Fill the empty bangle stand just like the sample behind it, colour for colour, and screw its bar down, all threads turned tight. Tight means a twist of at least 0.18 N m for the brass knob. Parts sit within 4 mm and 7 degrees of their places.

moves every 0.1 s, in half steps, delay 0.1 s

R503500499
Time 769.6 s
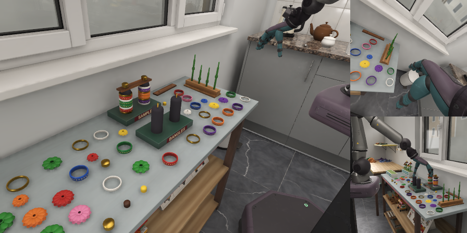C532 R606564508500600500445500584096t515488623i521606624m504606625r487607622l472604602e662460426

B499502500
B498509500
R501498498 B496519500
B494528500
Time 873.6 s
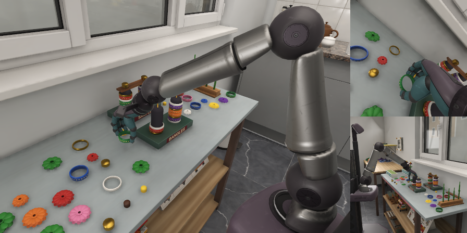C532 R463617405500600501419499559049t516513624i521577625m504578625r488571622l473574610e558520367

R553382543500508500500
R559388545500508500500
R564394549500508500500
R568420554500508500500
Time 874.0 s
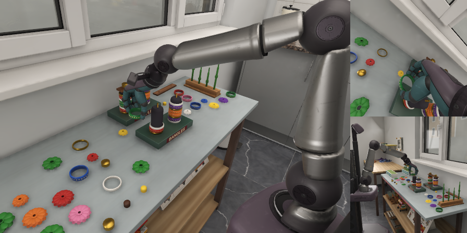C532 R472597413500600500422500562049t516513624i521577625m504578625r488571622l473574610e570516363

R577454561500508500500
R571488558500508500500
R559508545
R537510529
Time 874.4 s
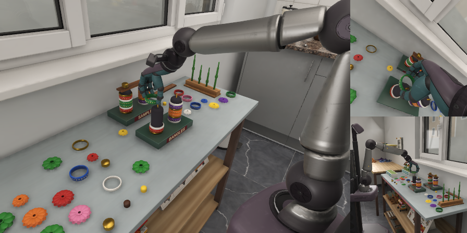C532 R484590423500600500425500566049t516513624i521577625m504578625r488571622l473574610e577514360

R521508513
R509502505
hold
hold
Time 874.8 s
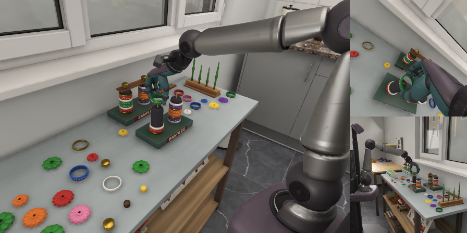C532 R487591425500600500425500566049t516513624i521577625m504578625r488571622l473574610e579514359

R502506501
R502514501
R500528500
R500540500
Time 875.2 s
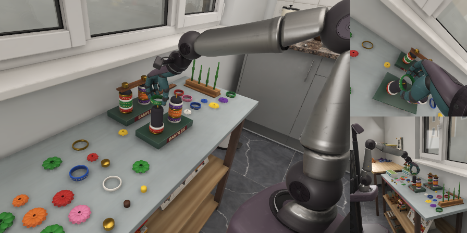C532 R487593425500600500425500567049t516513624i521577625m504578625r488571622l473574610e578514360

R501548498
R503552499
R503560499t499504500
R502568501
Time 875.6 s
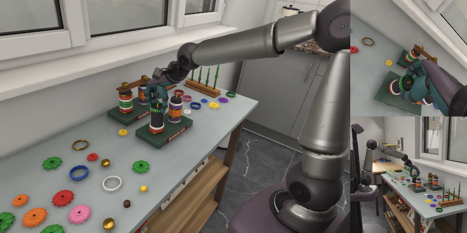C532 R487601425500600500425500567049t516513624i521577625m504578625r488571622l473574610e577514362

R503568499
R503562499t499503500
R504546499t500501500i500499500m500499500
R503532499t500499500i500501500m500501500r500501500l500501500
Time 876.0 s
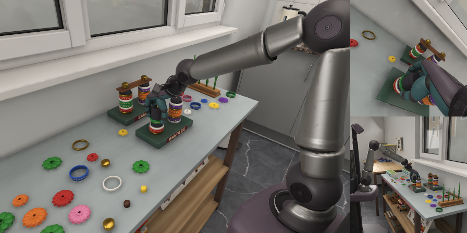C532 R487613425500600500425500567049t515513624i521577625m504578625r488571622l473574610e573516366

Rt500497500i500504500m500504500r500504500l500504500
R503506499t500495500i500506500m500506500r500506500l500506500
R502500501t500494500i500508500m500507500r500513500l500514500
Rt500496500r500512500
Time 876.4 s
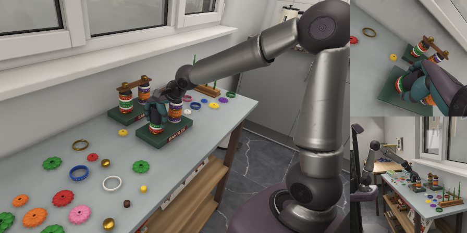C532 R487616425500600500425500567057t515509625i521582625m504583625r488576622l473579610e571516367

hold
hold
R503484499
R503468499t500501500
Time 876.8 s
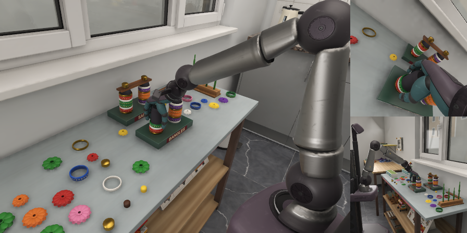C532 R487616425500600500425500567064t515507625i521586625m504586625r488587622l473589609e571516367

R502436501
R502410501
R502392501
R503390499
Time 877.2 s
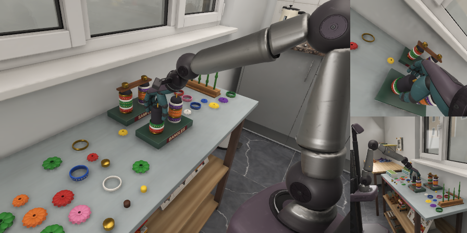C532 R487605426500600501425499567063t515507624i521586625m504586625r488587622l473589609e574515364

R503410499
R503436499
R503464499
hold
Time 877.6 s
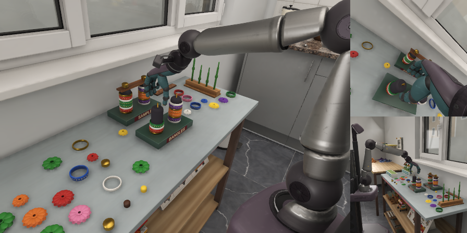C532 R487591425500600501425500567063t515507624i521586625m504586625r488587622l473589609e578514360

hold
hold
B501499500
B505492500
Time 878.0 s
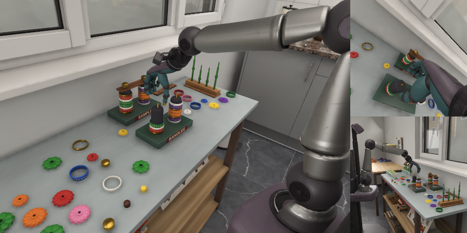C532 R487589425500600500425500567063t515507624i521586625m504586625r488587622l473589609e579514359

B514480500
B523468500
B529460500
B529459500
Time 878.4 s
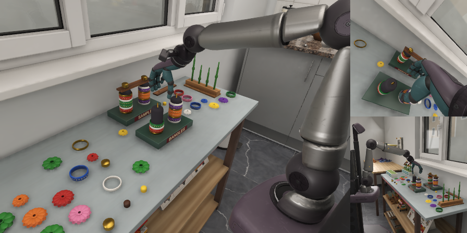C532 R491589436500600501425499567063t515507624i521586625m504586625r488587622l473589609e582514367

B525465500
B517476500
B507490500
hold
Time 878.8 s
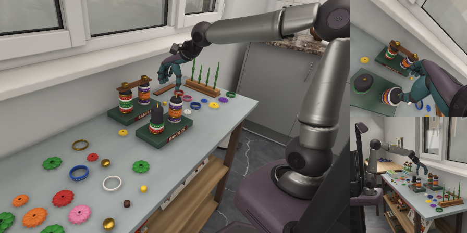C532 R497590453500600500425500567063t515507624i521586625m504586625r488587622l473589609e589514385

hold
hold
hold
hold
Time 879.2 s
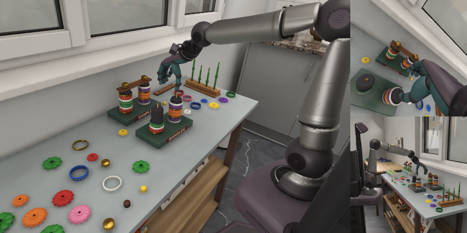C532 R497589451500600500425500567063t515508624i521586625m504586625r488587622l473589609e589514385

hold
hold
R512496508
R525494521500502500500
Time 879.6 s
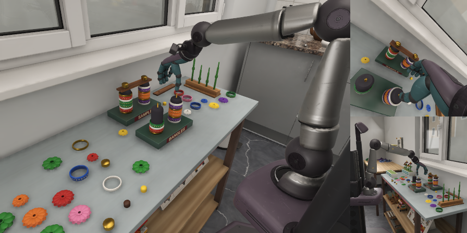C532 R497590451500600500425500567063t515507624i521586625m504586625r488587622l473589609e589514385

R547490543500504500500
R568486563500506500500
R584484577500506500500
R592482584500506500500
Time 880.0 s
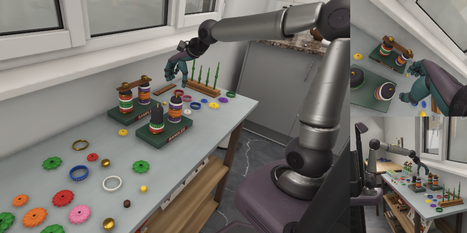C532 R505588459500600500427500568063t515507624i521586625m504586625r488587622l473589609e590513385

R594482586500506500500
R595482589500506500500
R595482589500506500500
R595482589502508501500
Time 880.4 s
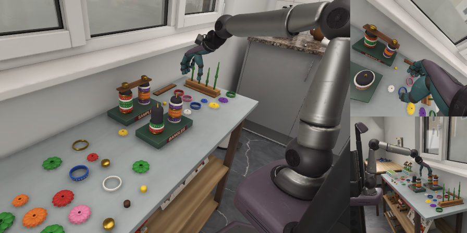C532 R521585474500600500429500571063t515507624i521586625m504586625r488587622l473589609e593513386

R595482589502508501500
R595482589500508500500
R595482589500506500500
R595482589500506500500
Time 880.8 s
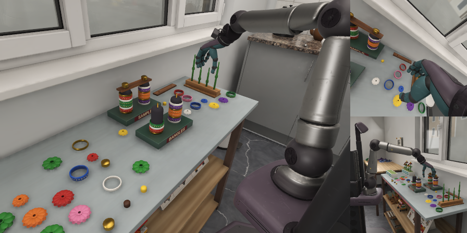C532 R537582490500600500433500574063t515507624i521586625m504586625r488587622l473589609e594514391

R595482589500506500500
R595482587500508500500
R594486586500508500500
R593490588502508501500
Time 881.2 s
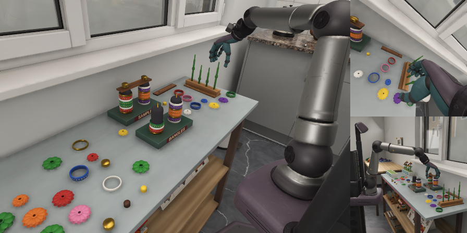C532 R553579505500600500436500577063t515508624i521586625m504586625r488587622l473589609e597517400

R593504588502510501500
R592518585502510501500
R585542579500512500500
R575564571500514500500
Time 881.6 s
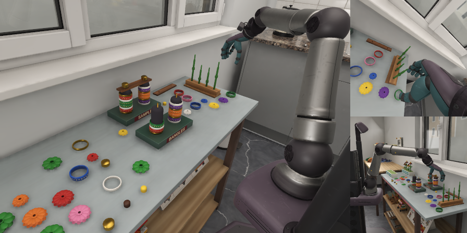C532 R569581520500600501440499580063t515508624i521586625m504586625r488587622l473589609e600522411

R561588556500516500500
R547604543502516501500
R531618527502516501500
R518622515502516501500
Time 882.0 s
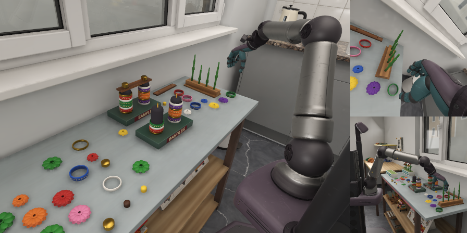C532 R580596530499600500447499585063t515508624i521586625m504586625r488587622l473589609e603528421

R509622505500514500500
R502612501500512500500
R500588500501510498500
R499562497
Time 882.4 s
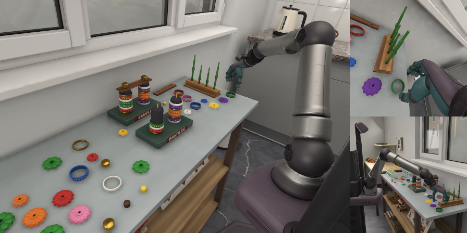C532 R581617532499600500455499589063t515508624i521586625m504586625r488587622l473589609e604532426

R501532498
R501512498502502501500
R501502498
hold
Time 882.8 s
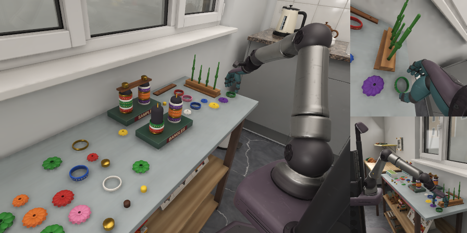C532 R581623532500600501457499590063t515508624i521586625m504586625r488587622l473589609e604534428

hold
hold
hold
hold
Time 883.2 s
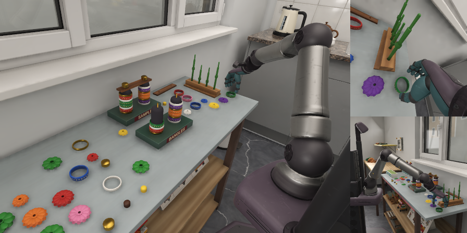C532 R581623532499600501457499590063t515508624i521586625m504586625r488587622l473589609e604534428

R499496496
hold
hold
R499498497
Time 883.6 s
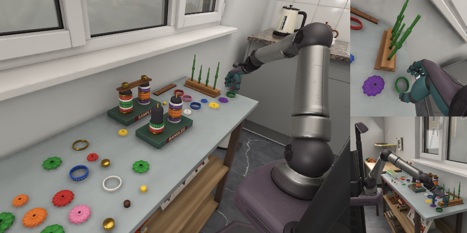C532 R581623531500600501457499590063t515508624i521586625m504586625r488587622l473589609e604533428

hold
hold
R501506498
R501516498
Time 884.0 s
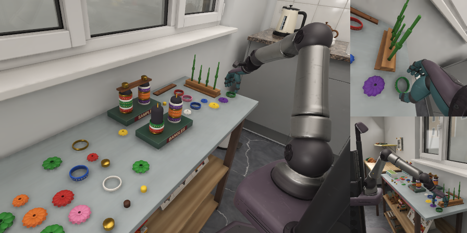C532 R581623531500600501457499590063t515508624i521586625m504586625r488587622l473589609e604533428

R501532496
R501540496t500506500i500495500m500495500r500495500l500497500
R501540498t500510500r500490500l500490500
R499530497t500504500i500495500m500495500r500495500
